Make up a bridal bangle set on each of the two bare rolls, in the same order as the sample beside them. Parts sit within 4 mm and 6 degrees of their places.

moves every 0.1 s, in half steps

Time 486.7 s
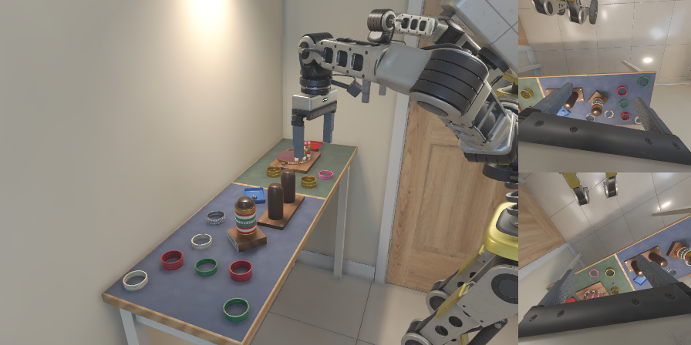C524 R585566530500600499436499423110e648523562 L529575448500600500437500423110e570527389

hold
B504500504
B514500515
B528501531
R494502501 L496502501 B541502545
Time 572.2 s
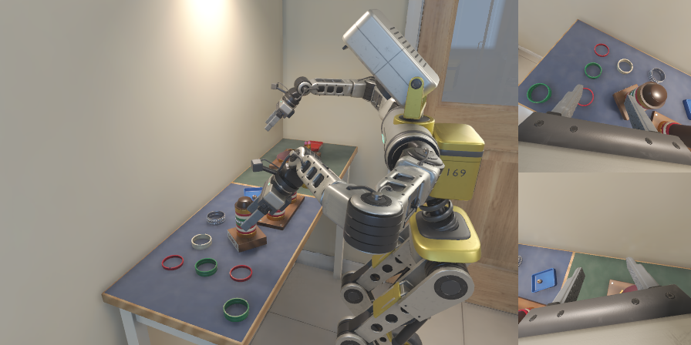C524 R503612617433574503505500600076e611579622 L488625451434575509514500599076e547582377

L483534401498492501500
L483540401500492500500
L483546405500494500500
L483550410501496502500
L485552418
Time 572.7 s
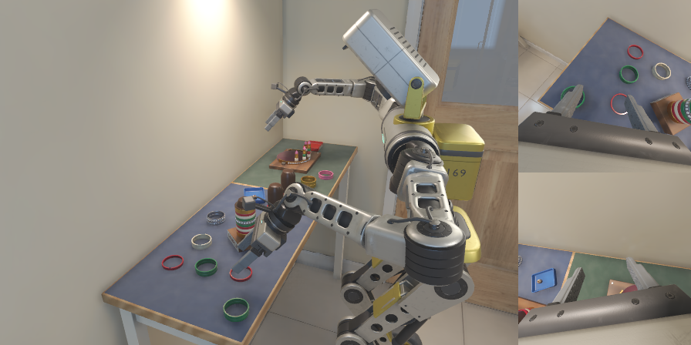C524 R503612617433574503505500600076e611579622 L483636425433574506508500600076e567588368

L488554428500498500500
L491548444
L494540458
L495528473
L497516486
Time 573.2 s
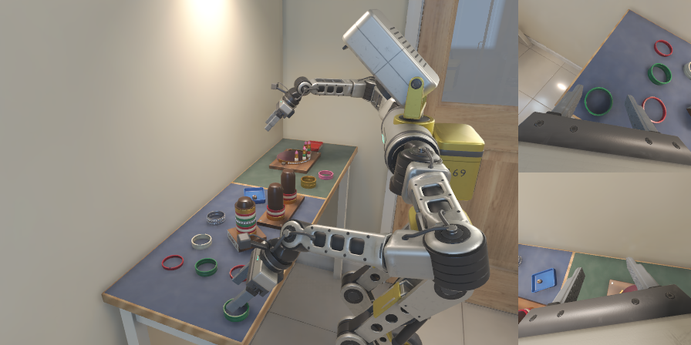C524 R503612617433574503505500600076e611579622 L481648411433574505508500600076e574589367

L499508494
hold
hold
hold
hold
L502516499
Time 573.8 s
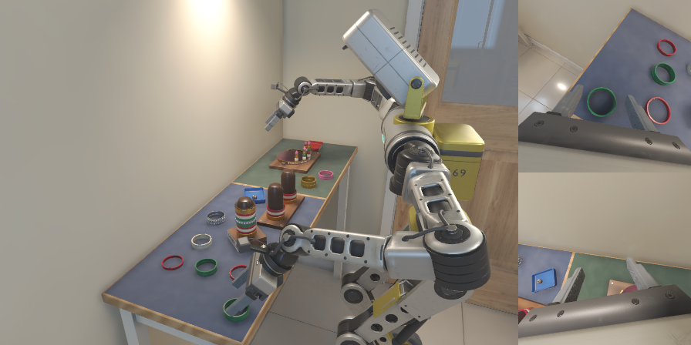C524 R503612617433574503505500600076e611579622 L480649410433574505507500600076e574589367

L502532499
L502530499
L500518500
L500508500
hold
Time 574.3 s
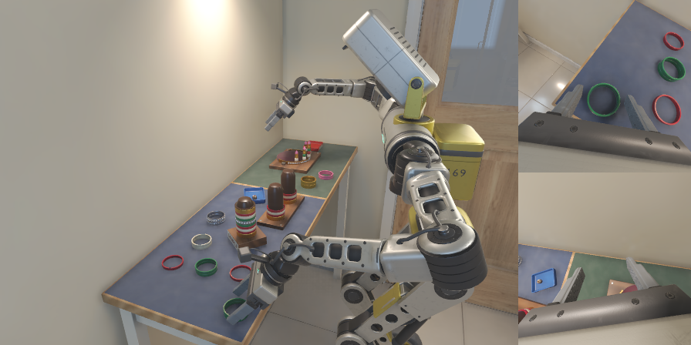C524 R503612617433574503505500600076e611579622 L481655410433574505507500600076e572589367

hold
L500500500500500500480
hold
hold
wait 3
L502484508
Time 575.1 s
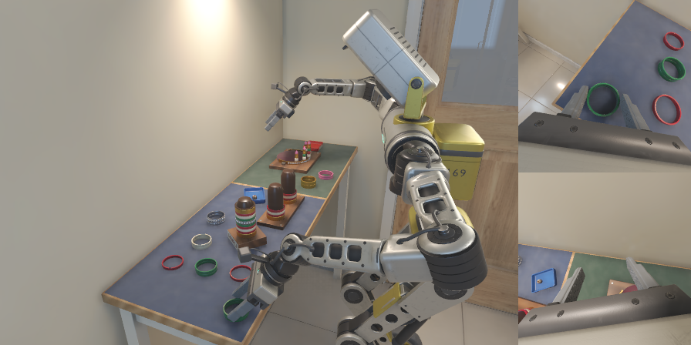C524 R503612617433574503505500600076e611579622 L481655410433574505507500600058e572589367

L502466521
L506452551
L510446576
L513446590
L513448595
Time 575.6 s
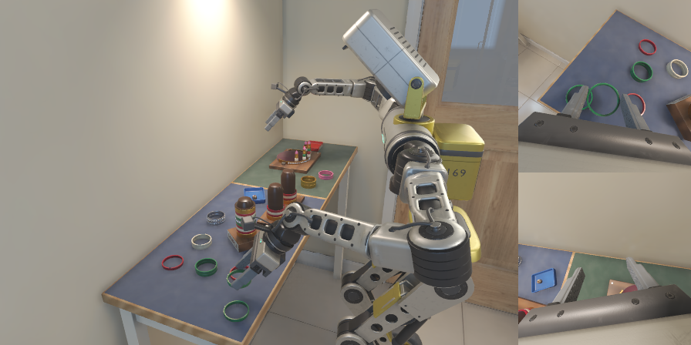C524 R503612617433574503505500600076e611579622 L483642425433574505507500600058e566588368

L515448596
L516446593
L517442590
L519438589e418468551
L520438587e421460556
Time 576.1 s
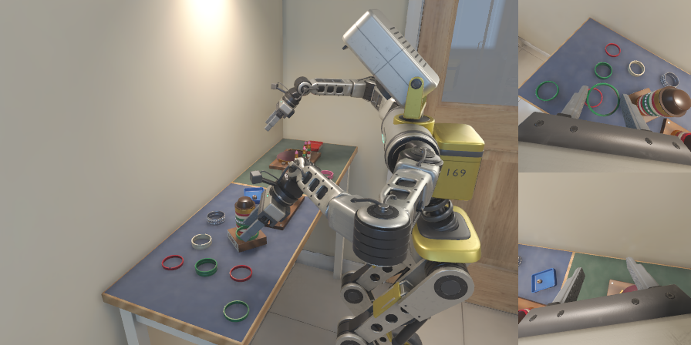C524 R503612617433574503505500600076e611579622 L487627450433574505507500600058e545584378

L522438586e425458563
L526446590e425458577
L529456595e427458589
L531472599e432460600
L532484603
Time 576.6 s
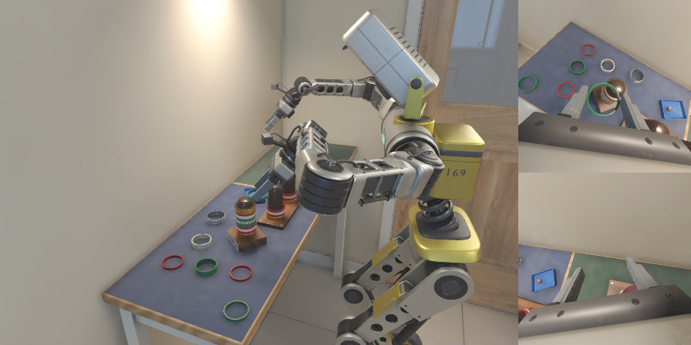C524 R503612617433574503505500600076e611579622 L495614475433574505507500600058e525572400

L535498603
L537508602
L535516594
L530520586
L524524569500502500500
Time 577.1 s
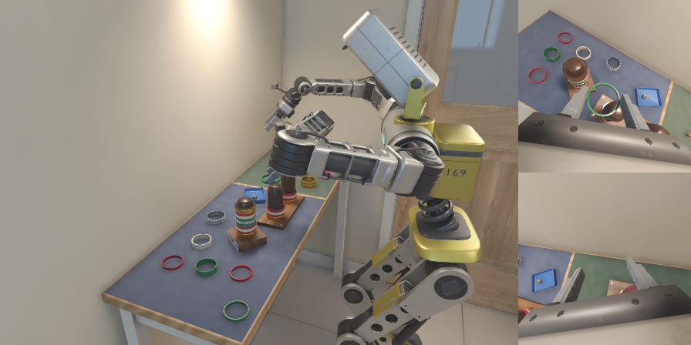C524 R503612617433574503505500600076e611579622 L504616501433574505507500600058e515569431

L518526552
L512520532
L505514518
L502508508
hold
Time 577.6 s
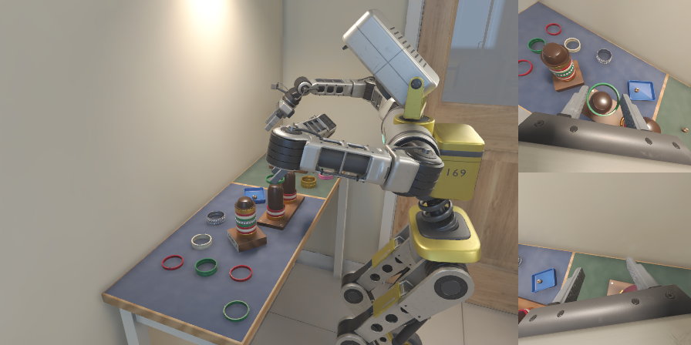C524 R503612617433574503505500600076e611579622 L506621509433574505508500600058e514571441

hold
hold
hold
L502518499
L502542499
L500564500
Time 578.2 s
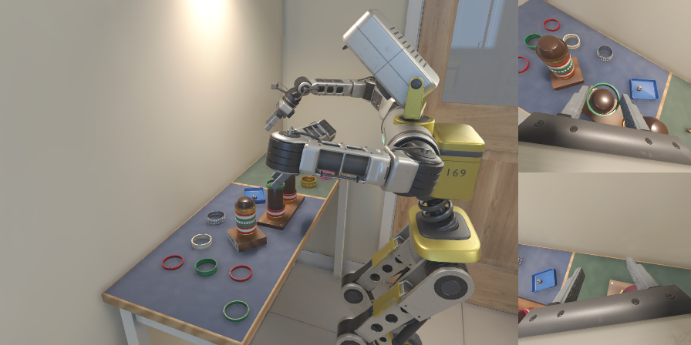C524 R503612617433574503505500600076e611579622 L507627509433574505508500600058e513574442

L500576500
L500576500
L501566502
L500544500
L500522500500500500518
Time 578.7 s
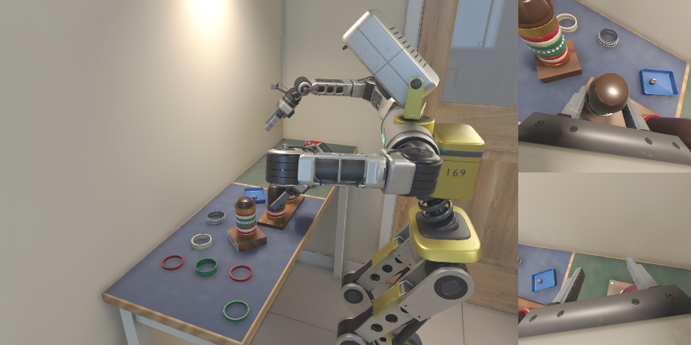C524 R503612617433574503505500600076e611579622 L507643509433574505508500600058e512583444

hold
hold
hold
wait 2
L513488500
L530472498
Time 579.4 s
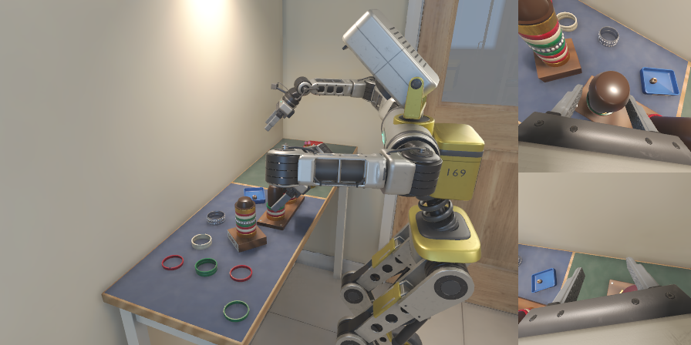C524 R503612617433574503505500600076e611579622 L508643509433574505508500600076e512584445

L544450493e504468512
L546432485500502500500e506440504
L527422470500506500500e511422474
L502422456500508500500
L476430440499508498500
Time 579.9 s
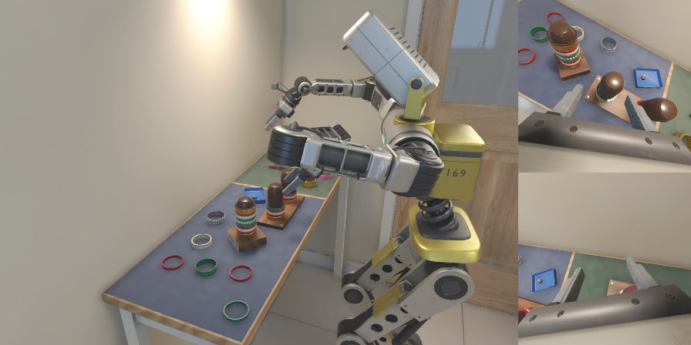C524 R503612617433574503505500600076e611579622 L516627505433574508511500599076e514569439

L459438429499510498500
L447450424500512500500
L442462422500512500500
L436476418500512500500
L431486418498514501500
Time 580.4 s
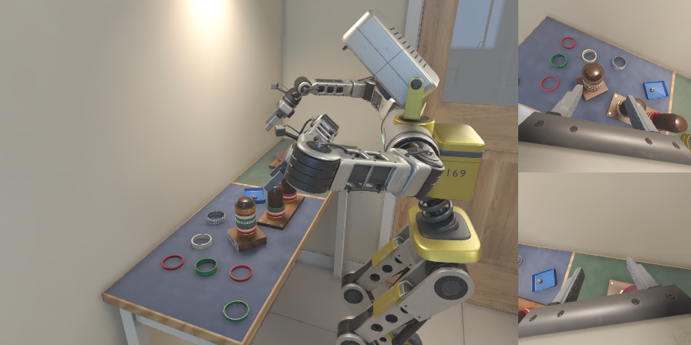C524 R503612617433574503505500600076e611579622 L502612483435575515523500597076e524569403

L429496419498514501500
L428506422500512500500
L426520426501512502500
L427534432499512503500
L429550440498512501500
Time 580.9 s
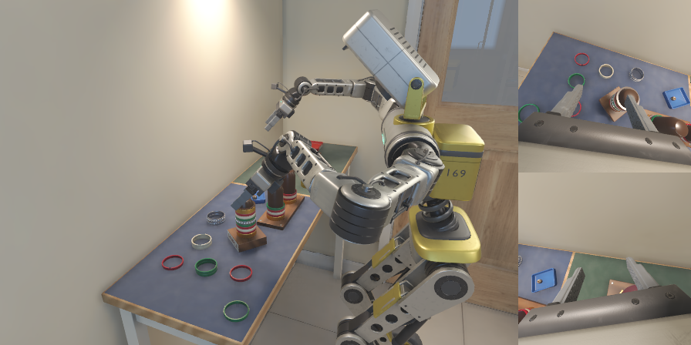C524 R503612617433574503505500600076e611579622 L482616462437574523534500594076e541579382

L431562450500510500500
L436574459500508500500
L441580468500508500500
L446582474
L452576482
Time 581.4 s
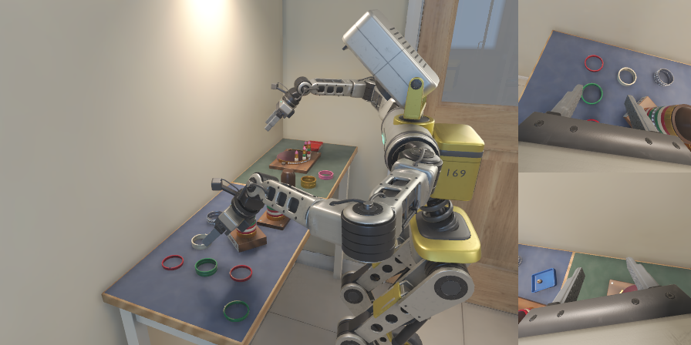C524 R503612617433574503505500600076e611579622 L466634452440575528541500591076e543586380

L462566488
L471552492
L482536496
L490522498e490498507
L496508500
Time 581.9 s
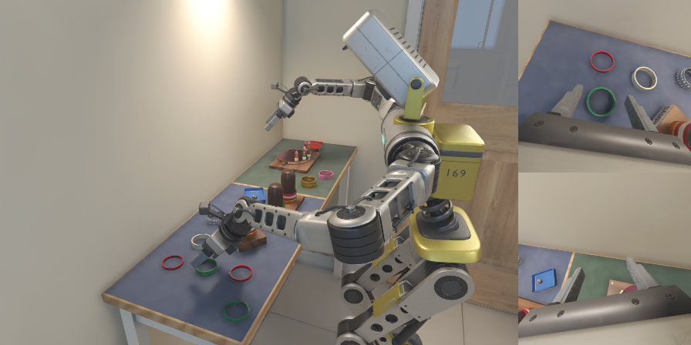C524 R503612617433574503505500600076e611579622 L458649449440575528541500591076e539589383

L498500501
hold
hold
hold
L502518499
L502534499
